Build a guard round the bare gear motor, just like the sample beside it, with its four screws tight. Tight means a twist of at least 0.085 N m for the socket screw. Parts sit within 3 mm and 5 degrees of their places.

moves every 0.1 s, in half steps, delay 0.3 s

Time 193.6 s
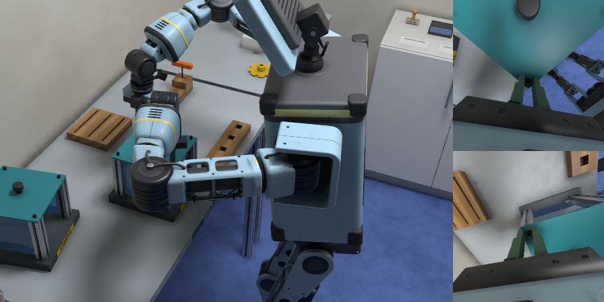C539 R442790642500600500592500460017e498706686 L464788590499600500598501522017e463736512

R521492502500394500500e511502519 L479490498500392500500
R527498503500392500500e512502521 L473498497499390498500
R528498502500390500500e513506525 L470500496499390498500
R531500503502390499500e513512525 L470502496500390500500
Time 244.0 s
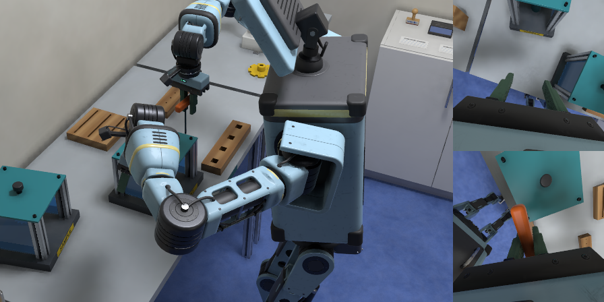C539 R477765626500600500406500535017e504708698 L441766548470595507524501597061e481727472

R498498504500410500500
R498500504500410500500e499514506
R496502505501412502500
R496504505500416500500
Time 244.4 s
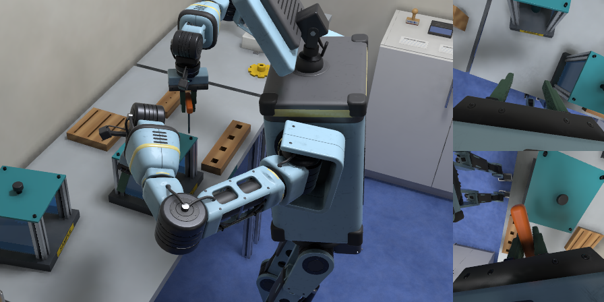C539 R477764627501600501405501470017e504712698 L441766548470595507524501597061e481727472

R498512504500428500500
R498520501498448501500e501514504
R498522501500468500500
R500518500500486500500
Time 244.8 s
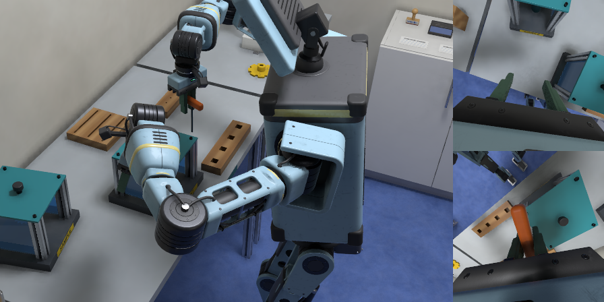C539 R476766628500600501439501421017e503716699 L441766548470595507524501597061e481727472

R500512500500496500500
hold
hold
hold
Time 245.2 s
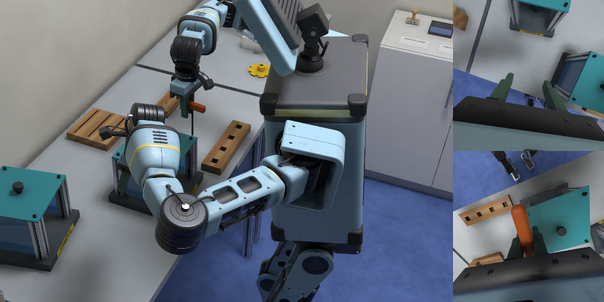C539 R476770628499600501452500412017e503718700 L441766548470595507524501597061e481727472

R500500500
R497502502
R495504503
R495506503
R497506502
R498506501
